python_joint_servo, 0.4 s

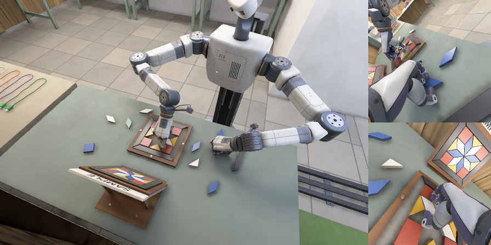R joints 79 37 -83 105 51 -70 60, 587 -82 16, -1 4 -100, 98 22 0, 20, tips 17 22 108, 17 70 108, 7 45 63, -10 43 56, -22 42 50. L joints 80 54 -86 104 111 -62 -50, 487 155 5, 0 0 -100, 4 100 0, 15, tips 17 -25 106, 17 -67 108, 6 -43 74, -10 -40 66, -22 -39 60. Torso joints 609. Base. Camera 972 234 786, -54 -31 -78, -53 85 3
right.servo_j([1.382, 0.648, -1.449, 1.839, 0.898, -1.230, 1.051])
right.gripper.move(0.020)
right.move_thumb(0.017, 0.022, 0.108)
right.move_index(0.017, 0.070, 0.108)
right.move_middle(0.007, 0.045, 0.063)
right.move_ring(-0.010, 0.043, 0.056)
right.move_little(-0.022, 0.042, 0.050)
left.servo_j([1.399, 0.945, -1.493, 1.810, 1.937, -1.080, -0.874])
left.gripper.move(0.015)
left.move_thumb(0.017, -0.025, 0.106)
left.move_index(0.017, -0.067, 0.108)
left.move_middle(0.006, -0.043, 0.074)
left.move_ring(-0.010, -0.040, 0.066)
left.move_little(-0.022, -0.039, 0.060)
torso.move(0.609)
base.move(0.000, 0.000, 0.000)

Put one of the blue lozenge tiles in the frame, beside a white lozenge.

right.gripper.move(0.023)
right.move_thumb(0.016, 0.020, 0.107)
right.move_index(0.016, 0.073, 0.108)
right.move_middle(0.007, 0.044, 0.073)
right.move_ring(-0.010, 0.041, 0.063)
right.move_little(-0.021, 0.039, 0.058)
left.gripper.move(0.000)
left.move_thumb(0.017, -0.029, 0.105)
left.move_index(0.018, -0.062, 0.106)
left.move_middle(0.006, -0.043, 0.071)
left.move_ring(-0.010, -0.040, 0.063)
left.move_little(-0.021, -0.040, 0.058)
